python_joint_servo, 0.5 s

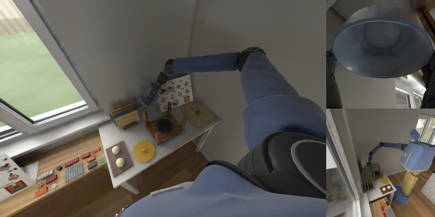R joints 86 50 -103 96 -45 1 -12, 875 -225 245, 28 42 -86, -84 54 -1, 152, tips 0 -93 176, 15 94 176, -15 93 176. Torso joints 922. Base. Head -23 47. Camera 133 -39 916, 62 -27 -74, -40 -92 0
arm.servo_j([1.508, 0.873, -1.794, 1.676, -0.780, 0.026, -0.214])
arm.gripper.move(0.152)
arm.move_thumb(0.000, -0.093, 0.176)
arm.move_index(0.015, 0.094, 0.176)
arm.move_middle(-0.015, 0.093, 0.176)
torso.move(0.922)
base.move(0.000, 0.000, 0.000)
head.move(-0.406, 0.822)

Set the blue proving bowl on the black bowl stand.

arm.servo_j([1.529, 1.055, -1.794, 1.964, -0.806, -0.096, -0.081])
arm.gripper.move(0.149)
arm.move_thumb(0.000, -0.057, 0.185)
arm.move_index(0.015, 0.065, 0.185)
arm.move_middle(-0.015, 0.066, 0.184)
torso.move(0.919)
head.move(-0.403, 0.820)
